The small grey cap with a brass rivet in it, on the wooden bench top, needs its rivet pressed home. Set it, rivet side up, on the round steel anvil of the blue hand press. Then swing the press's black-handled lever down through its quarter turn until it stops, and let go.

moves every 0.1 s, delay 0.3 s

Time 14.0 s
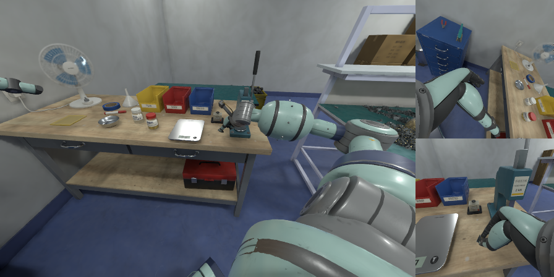C536 R520591394451583526547500588000t515539624i516557626m506544565r490542557e608543323 L417523305514557581591461512096t515512623i521394624m504394625r487393622e381513214

R517502496501498501500e498487498
R517501498501498501500m500500502r500499502e497490499
R516500498501498500500e497492500
R524502500500498500500e501494496
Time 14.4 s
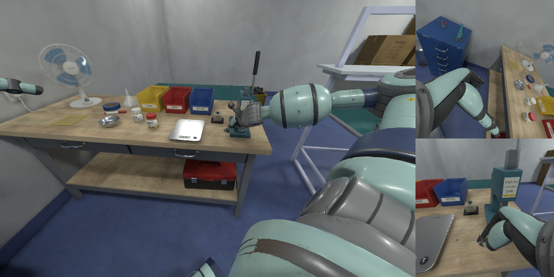C536 R527591394449582525544500590000t515539624i516557626m506544566r490542559e608521319 L417523305514557581591461512096t515512623i521394624m504394625r487393622e381513214

R537502504
R544503509
R541502514
R532502518
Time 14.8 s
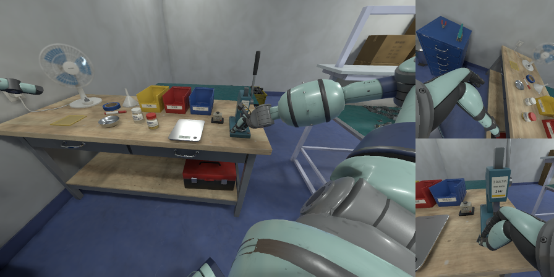C536 R537592395448582524542500591000t515539624i516557626m506544568r490541560e610513313 L417523305514557581591461512096t515512623i521394624m504394625r487393622e381513214

R523501522
R514501523e488507519
R505501522
R499500518
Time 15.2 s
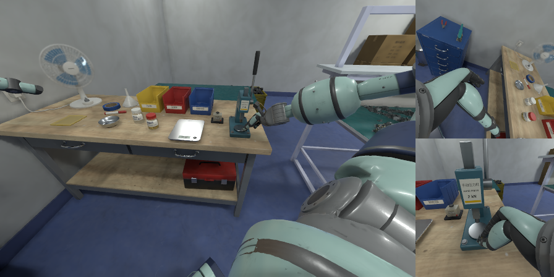C536 R549593402448582524542500591000t515539624i516557626m506544568r490541560e610511311 L417523305514557581591461512096t515512623i521394624m504394625r487393622e381513215

R496499514
R495499509
R496499504
R499499501
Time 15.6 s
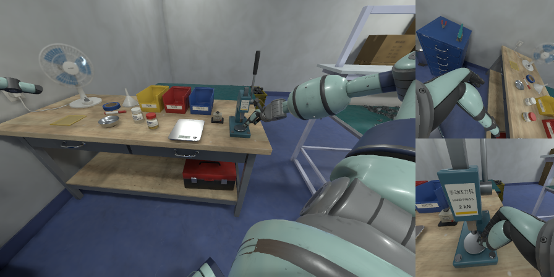C536 R550593412448582524542500591000t515539624i516557626m506544568r490541560e606512316 L417523305514557581591461512096t515512623i521394624m504394625r487393622e381513214

hold
R501499497
hold
hold
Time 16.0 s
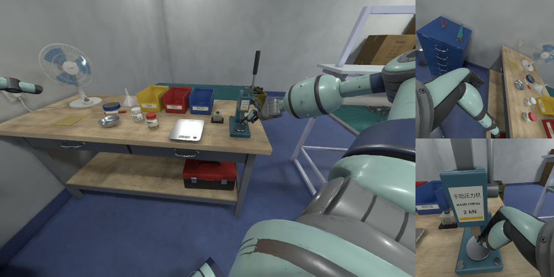C536 R549593414448582524542500591000t515539624i516557626m506544568r490541560e605514318 L417523305514557581591461512096t515512623i521394624m504394625r487393622e381513214

hold
R500500497
R499500497
R497501497
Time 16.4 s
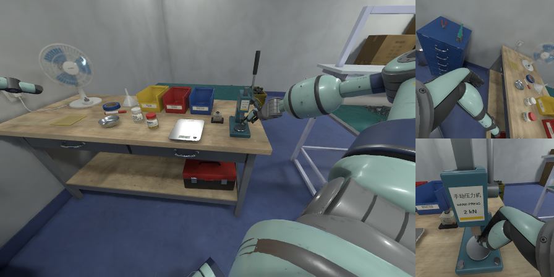C536 R549593414448582525542500591000t515539624i516557626m506544568r490541560e605514318 L417523305514557581591461512096t515512623i521394624m504394625r487393622e381513214

R497502497
R498503496
R499503496
R499503497
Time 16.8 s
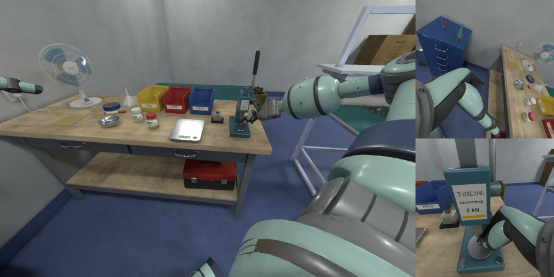C536 R548594414448582524542500591000t515539624i516557626m506544568r490541560e606515319 L417523305514557581591461512096t515512623i521394624m504394625r487393622e381513215

R500504497
R501504497
R502504497
R502504497
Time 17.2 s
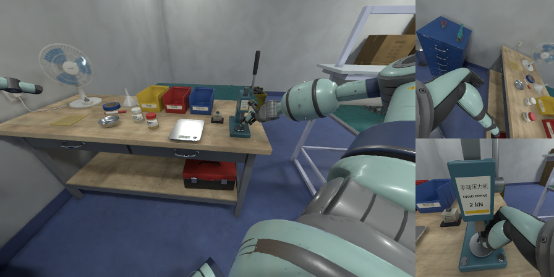C536 R547596414448582524542500591000t515539624i516557626m506544568r490541560e606517319 L417523305514557581591461512096t515512623i521394624m504394625r487393622e381513215

R502504497
R502505497
R501499497t500504499i500495498
L501500500
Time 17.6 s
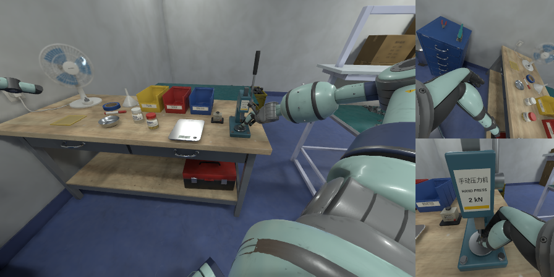C536 R547597414448582525542499591000t516539624i516557626m506544568r490541560e606519320 L417523305514557581591461512096t515512623i521394624m504394625r487393622e381513215

Rt499504498
Rr500500499
hold
hold
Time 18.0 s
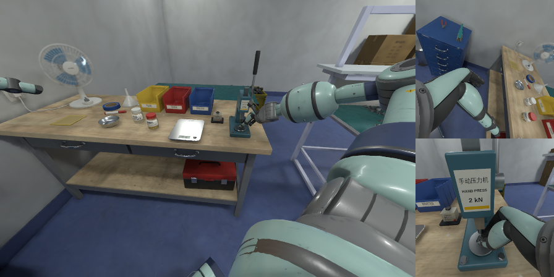C536 R547597414448582525542500591000t517539624i516556626m506544568r490541560e606518319 L417523305514557581591461512096t515512623i521394624m504394625r487393622e381513214

Rt499503500i501497499r500500501
R502499497500499500500t499494501i500506500m500500502r500500503
Rt499482500i499516500m500501503r500499505
Rt499478500i499520500m500501504r500499505
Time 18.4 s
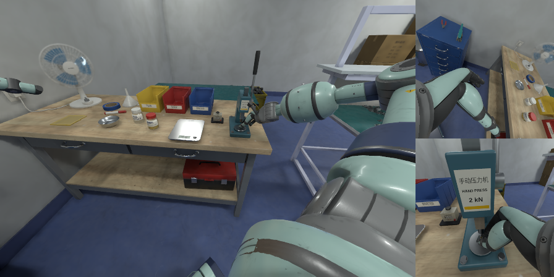C536 R547597414448582525542500591000t516539624i516556625m506544568r490541560e606518319 L417523305514557581591461512096t515512623i521394624m504394625r487393622e381513214

Rm500500502
R501497497m500500502r500500502
R503496497m500499503
R505494496
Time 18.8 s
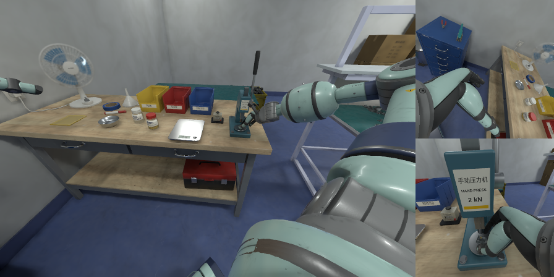C536 R547597414448582524542500591026t515519624i515575625m506545571r490540565e606518319 L417523305514557581591461512096t515512623i521394624m504394625r487393622e381513214

R511493493
R517491490
R522485489
R524478491501499500500
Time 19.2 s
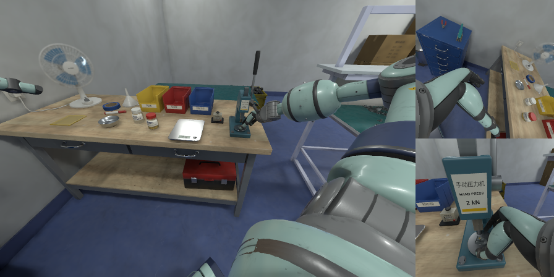C536 R549595413448582524542500591029t515516624i515577625m506544574r490540566e607515318 L417523305514557581591461512096t515512623i521394624m504394625r487393622e381513214

R524470495501497504500
R523464500502495509500
R521459504503493513500
R518458506504491515500e477477507
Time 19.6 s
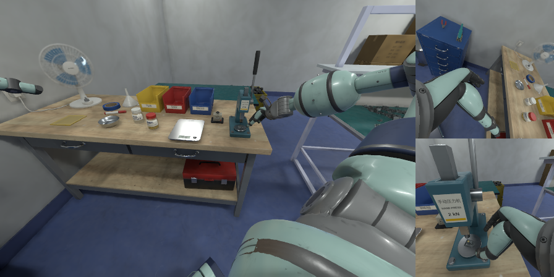C536 R558587410445580524540500592029t515516624i515577625m506544574r490540566e607506311 L417523305514557581591461512096t515512623i521394624m504394625r487393622e381513215

R516458508504491516500e481488511
R514458509503491517500e487498513
R512458510503491517500e491505516
R510458510504491517500e494511518
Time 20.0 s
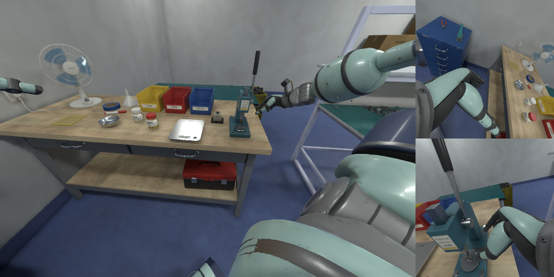C536 R565571413430568521531502595029t515516624i515577625m506544574r490540566e603497308 L417523305514557581591461512096t515512623i521394624m504394625r487393622e381513215

R507458511504491517500e496517519
R505457512504491517500
R502457512504491517500
R499458512504492516500
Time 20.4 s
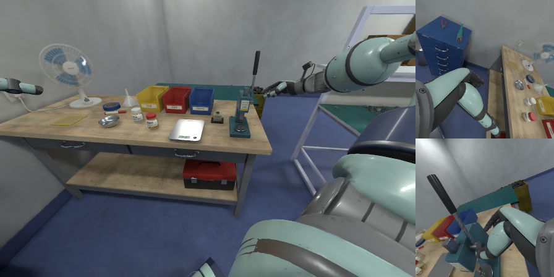C536 R569552418413548514518504598029t515516624i515577625m506544574r490540566e600496311 L417523305514557581591461512096t515512623i521394624m504394625r487393622e381513214

R494459511503493514500
R489460510503494511500
R482466508502497507500
R476475505
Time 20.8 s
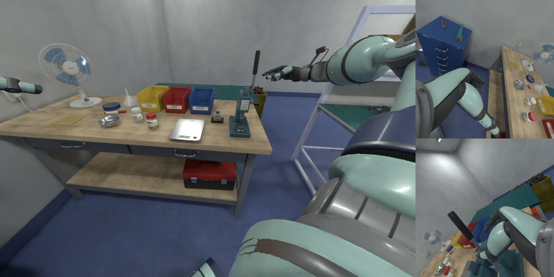C536 R567531425403523503503501600029t515516624i515577625m506544574r490540566e600506319 L417523305514557581591461512096t515512623i521394624m504394625r487393622e381513214

R474485502
R477494499
R484499498
R491499498
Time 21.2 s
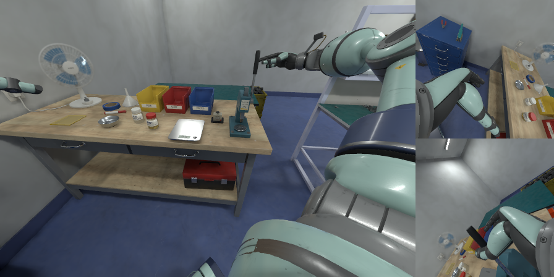C536 R558520428402517500500500600029t515516624i515577625m506544574r490540566e596504322 L417523305514557581591461512096t515512623i521394624m504394625r487393622e381513214

R497500497
R500500497
hold
hold
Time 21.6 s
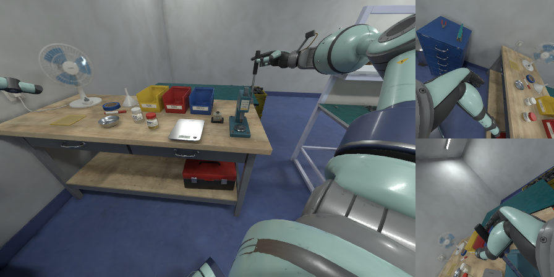C536 R553520428402517500500500600029t515516624i515577625m506544574r490540566e595503321 L417523305514557581591461512096t515512623i521394624m504394625r487393622e381513214

hold
hold
hold
R501499496
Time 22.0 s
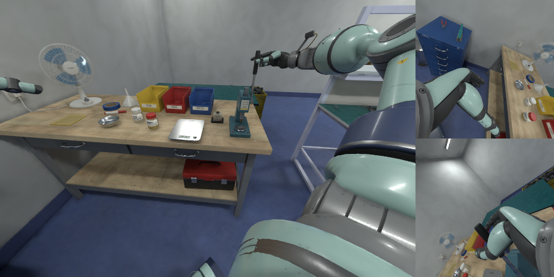C536 R553520428402517500500500600029t515516624i515577625m506544574r490540566e595503321 L417523305514557581591461512096t515512623i521394624m504394625r487393622e381513214

hold
hold
R500499497
hold
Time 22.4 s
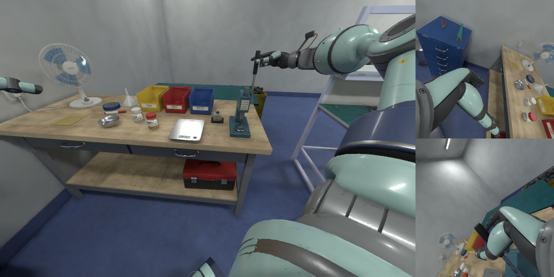C536 R554521428402517500500500600029t515516624i515577625m506544574r490540566e595503321 L417523305514557581591461512096t515512623i521394624m504394625r487393622e381513214

R500499496t500504500i500497500
R500498495501500500500t500506500i500495500
R500498492503500500500
R500497488505500500500t500505500i500495500
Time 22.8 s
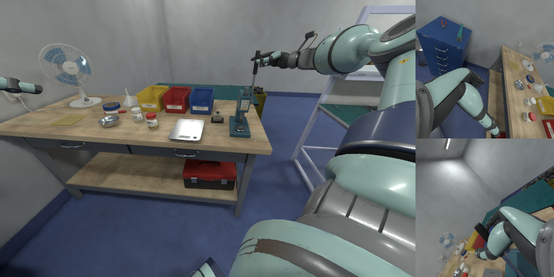C536 R553521428402518500500500600028t515517624i515577625m506544574r490540566e595503321 L417523305514557581591461512096t515512623i521394624m504394625r487393622e381513214

R500497484507500499500t500504500i500495500
R500497480509500499500t500504500i500495500e506498493
R499498476510500499500t500504500i499500500e510500490
R498500472512500498500t500504500i500501500e515504487
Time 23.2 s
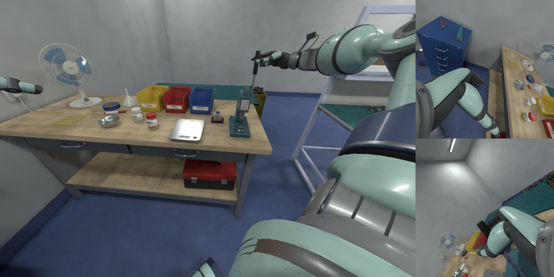C536 R553520424402518502501493600019t515523624i515571626m506544574r490540566e599502317 L417523305514557581591461512096t515512623i521394624m504394625r487393622e381513214

R498502468515500498500t500504500e520509484
R498505465517499498500t500504500
R497508464517499498500t500504500
R497511464517499498500t500504500
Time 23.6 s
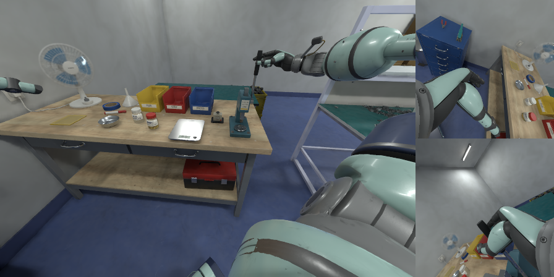C536 R552520416402519505501478598016t515527624i515572626m506544574r490540566e605501310 L417523305514557581591461512096t515512623i521394624m504394625r487393622e381513214

R497514464518500498500t500504500
R497517466519499498500t500504500
R498519468518499497500t500504500
R498522470518499497500t500504500
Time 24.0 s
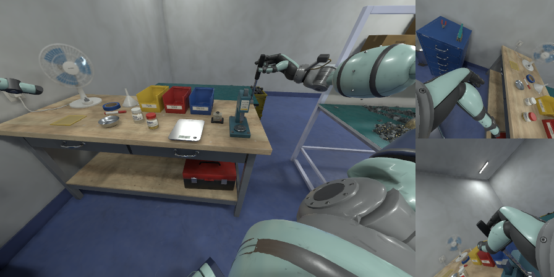C536 R551525399402519511500451587011t516533624i515573626m506544574r490540566e618509296 L417523305514557581591461512096t515512623i521394624m504394625r487393622e381513214

R498525472518500498500t500504500
R498527474518499498500t499504500
R499529476518499498500t499504500
R499531479518499498500t500504500
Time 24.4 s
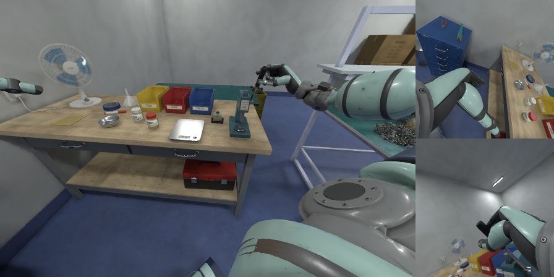C536 R550534387403518516498430571006t516537625i515573626m506544574r490540566e623516291 L417523305514557581591461512096t515512623i521394624m504394625r487393622e381513215

R499531482518499498500t500501499i500496499
R500530486517500498500t501507497i501489498m500500498r500500498
R500529489515500498500t502514493i502481495m500500497r500500497
R500527492513499498500t502518491i503478493m500500497r500500497
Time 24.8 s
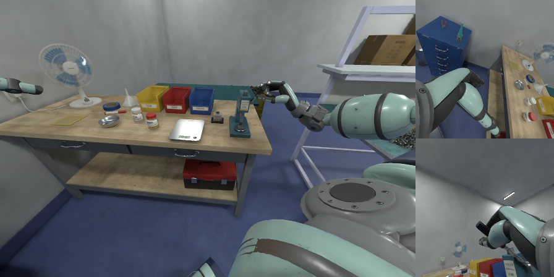C536 R549547378403516520496414550002t515542624i515573626m506544574r490540566e625523293 L417523305514557581591461512096t515512623i521394624m504394625r487393622e381513215

R501526493513499499500t502515493i502482494m500500497r500500497
R502525495513500499500m500500497r500500497
R503521496510500499500m500500497
R504517497506500499500t501509496m500500497r500500497
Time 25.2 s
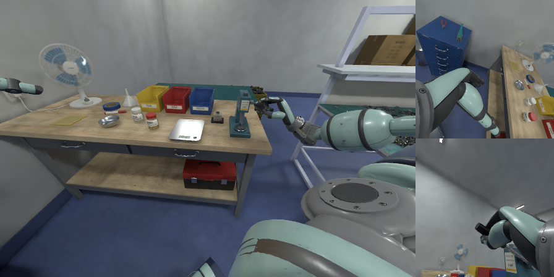C536 R548557375404514522494406534000t516548621i517565624m506544571r490540563e624527297 L417523305514557581591461512096t515512623i521394624m504394625r487393622e381513214

R505514498503500499500t501506497i503478494m500500497
Rm500500497r500501497
R504510499m500500497
Rm500500497r500501498
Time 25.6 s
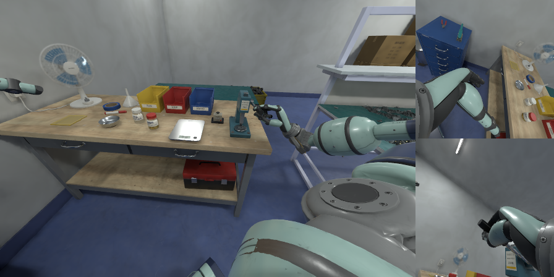C536 R548563375404511524494402519000t517557618i515575625m507544567r490540559e622532303 L417523305514557581591461512096t515512623i521394624m504394625r487393622e381513215

Rr500501499
R504508499t500501499i501485498m500500499
R504505499497500500500t500499500i500499500m500500501r500500501
R504499499495500500500i500499500r500499501
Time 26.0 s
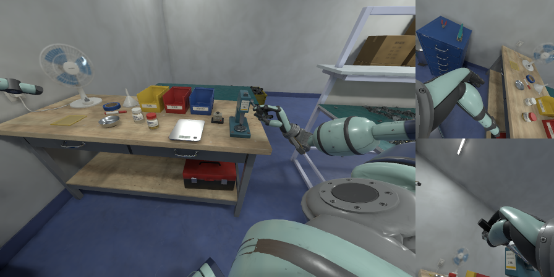C536 R548563375404511524493402519000t517557617i515575625m507544564r490541557e622532303 L417523305514557581591461512096t515512623i521394624m504394625r487393622e381513215

R504491500493501501500i500497500
R503484501491501502500t500498500i500497500m500500501
R502481502490500502500
R503480503490500501500t499494501i500502500m500500501
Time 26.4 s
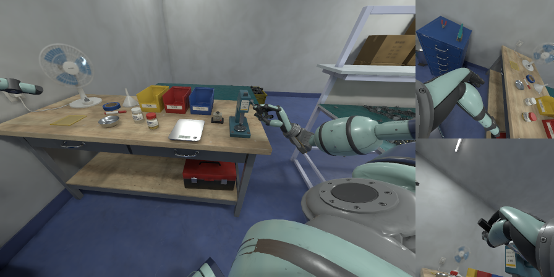C536 R548563374404513523493403523000t517556617i515580625m506544565r490541557e622532302 L417523305514557581591461512096t515512623i521394624m504394625r487393622e381513214

R503480504490500501500t498478505i500507500m500499504r500499504
R507481501491500501500t498469506i500511500m500500506r500499506
R514483497492500501500t499466505i501514499m500500506r500499506
R521486493493500501500t500473503i501515499m500500505r500500504
